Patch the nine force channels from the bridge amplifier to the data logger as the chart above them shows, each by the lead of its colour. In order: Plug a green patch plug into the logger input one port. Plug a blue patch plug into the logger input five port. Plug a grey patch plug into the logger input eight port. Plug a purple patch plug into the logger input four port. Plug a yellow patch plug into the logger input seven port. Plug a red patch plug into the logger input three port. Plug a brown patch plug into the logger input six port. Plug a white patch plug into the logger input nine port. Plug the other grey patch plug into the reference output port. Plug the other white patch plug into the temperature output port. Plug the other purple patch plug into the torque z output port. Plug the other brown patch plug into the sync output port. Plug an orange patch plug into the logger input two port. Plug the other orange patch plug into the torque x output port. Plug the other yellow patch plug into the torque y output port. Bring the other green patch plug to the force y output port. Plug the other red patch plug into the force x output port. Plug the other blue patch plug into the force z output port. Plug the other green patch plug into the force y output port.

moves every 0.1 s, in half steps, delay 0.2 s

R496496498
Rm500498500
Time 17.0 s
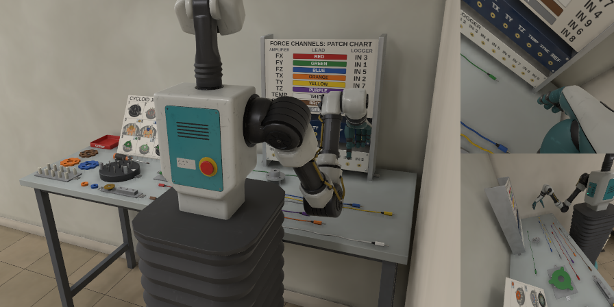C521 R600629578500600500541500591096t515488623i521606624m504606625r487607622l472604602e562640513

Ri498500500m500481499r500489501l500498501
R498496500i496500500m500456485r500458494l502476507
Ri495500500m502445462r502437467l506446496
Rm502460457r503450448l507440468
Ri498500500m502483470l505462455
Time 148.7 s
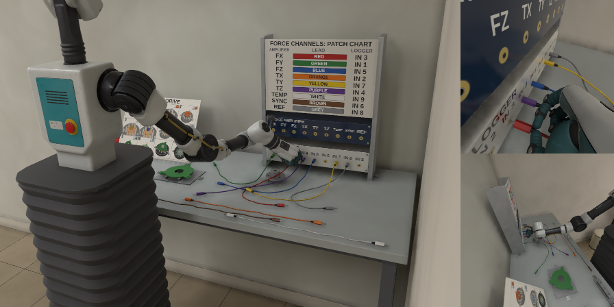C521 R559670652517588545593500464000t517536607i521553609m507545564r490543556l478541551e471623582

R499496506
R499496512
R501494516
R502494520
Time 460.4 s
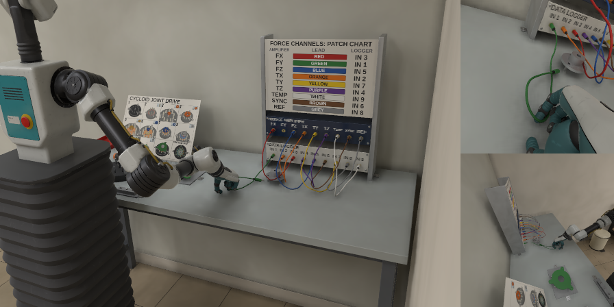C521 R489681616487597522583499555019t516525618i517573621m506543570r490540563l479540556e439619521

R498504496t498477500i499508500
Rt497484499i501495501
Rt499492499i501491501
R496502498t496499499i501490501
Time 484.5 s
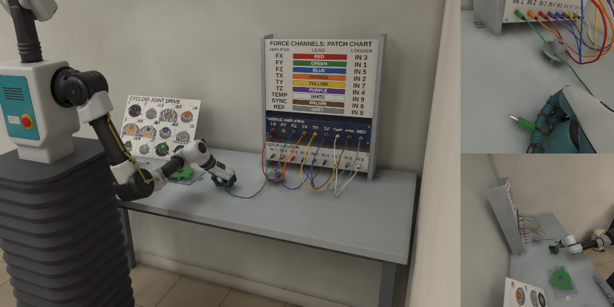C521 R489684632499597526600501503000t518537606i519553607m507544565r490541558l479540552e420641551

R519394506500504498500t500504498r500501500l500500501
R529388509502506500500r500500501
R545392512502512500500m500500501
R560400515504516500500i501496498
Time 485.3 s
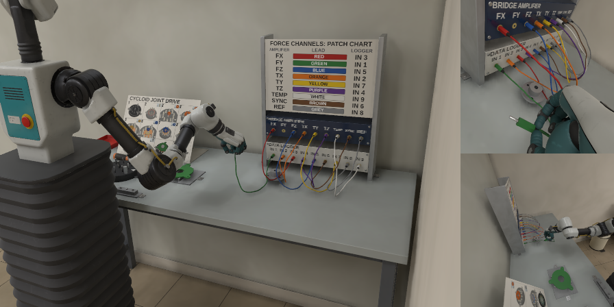C521 R505647635504596529599499490000t517536606i519553608m507544565r490542558l478541552e442629559

R601462531510530497500t501505498
R601476533510530497500t501506497i501495497m500500499r499501499l501500499
R594486536508528497500
R584494537506524495500t501507497i501494497l500501499
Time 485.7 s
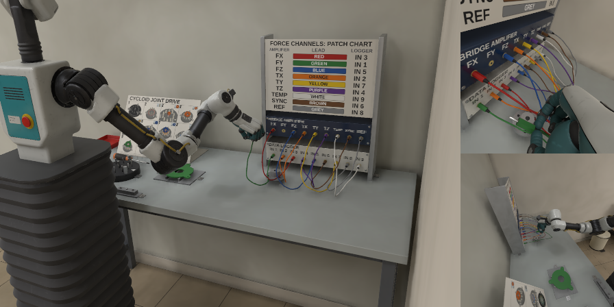C521 R522638640510594533596500473000t517536606i519553608m507544565r490542558l478541552e447624571

R570500540506518495500t501504498i500496498
R558510539504512496500t501505498i500495498m500500501r500500501l500500501
R539524535t501506497i501494497
R525538530t501507497
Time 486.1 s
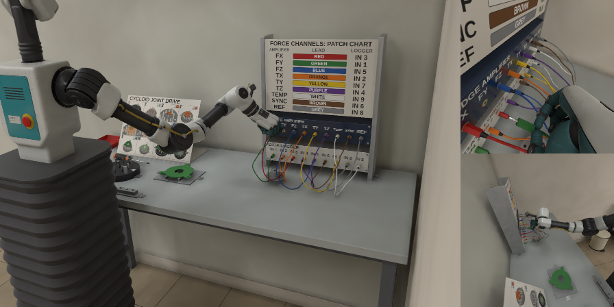C521 R540637647516592536591501458000t517537606i520553608m507544564r490543557l478542551e449614589

R512540521i501493496
R503532514t501508496i501492495m500500499r500500499l501500499
R499516508
R496504502t500506497i500494496m500501498
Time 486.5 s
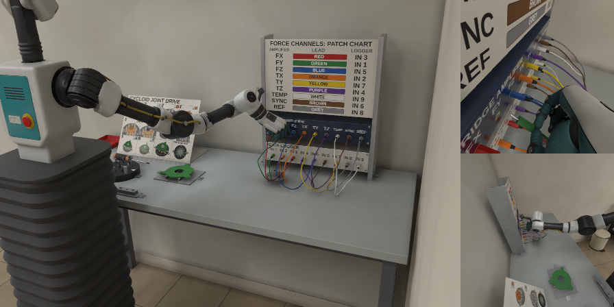C521 R547643653518592536590500456000t518537606i520553608m507544565r490543558l478541552e450606600

Rt500504498i497497498m500500499
Rm500500501
Ri501496498l500500501
Rr500500501
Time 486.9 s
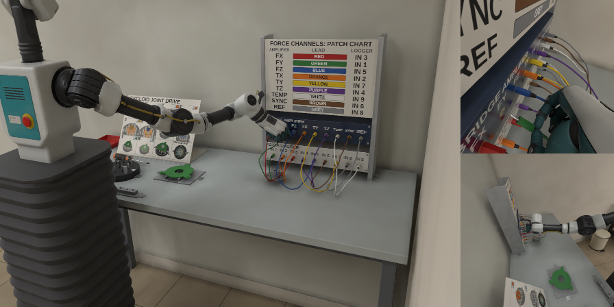C521 R547646654518592536590500456000t517537606i519553608m507545563r490542557l479541551e449605601

hold
R496494496
hold
R496494496
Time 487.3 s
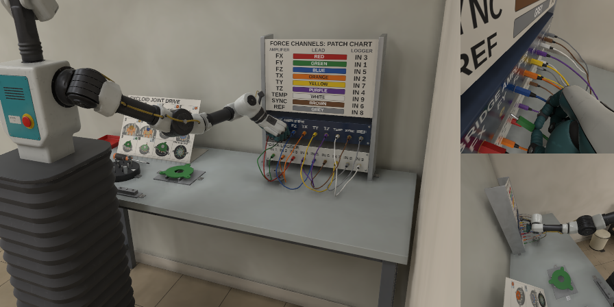C521 R547646654518592536590500456000t517537606i519553608m507545564r490542558l478541552e449605601

hold
hold
Rt501506497i501494496
Rt501508496i501492495r500500499
Rm500500499l500500499
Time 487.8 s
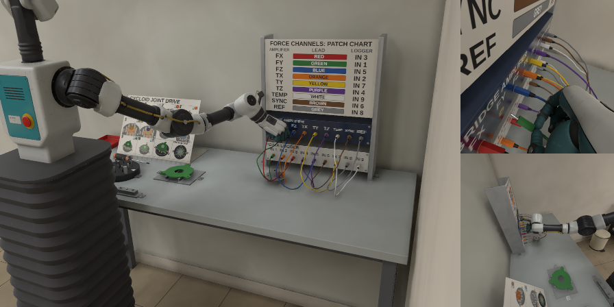C521 R547646654518592536590499456000t517537606i519553608m507545564r490542558l478541552e449606601

Rr500501498
hold
hold
R500494504502494500500
R503494510502486500500
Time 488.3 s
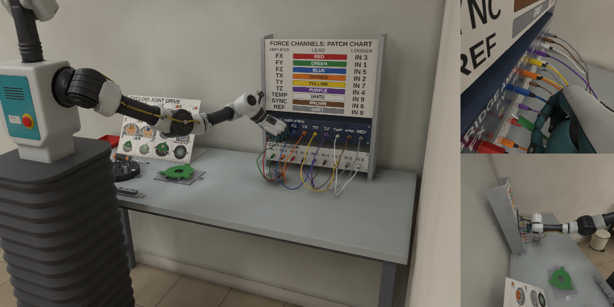C521 R547646654518592536590500456000t517537606i519553608m507545564r490543556l478541551e449606601

R503494512502488500500
R501496508
R499496508
R499496506
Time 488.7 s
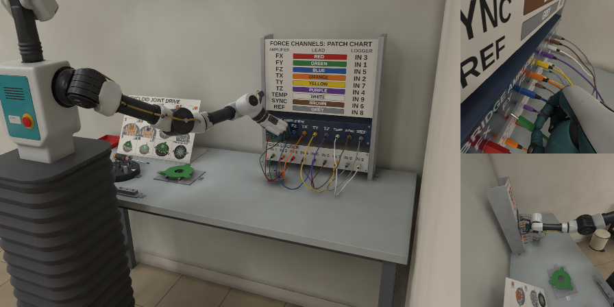C521 R548646656516591538592500462000t517537606i519553608m507545564r490543556l478541551e450604602

R498488502502500500500
R498486498506500497500
R496484496506500497500
R496484496506500497500m500500499
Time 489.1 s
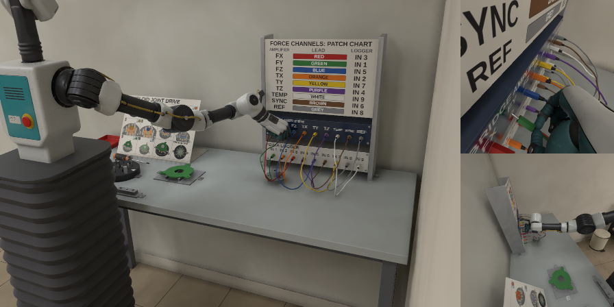C521 R549645657516591539592500461000t517537606i519553608m507545564r490543556l478541551e450603602

R496482496506500497500
R496482498506500497500t502510495i502490494
R496482500508500497500t502508496i502491495
R496482500t502510495i502489493
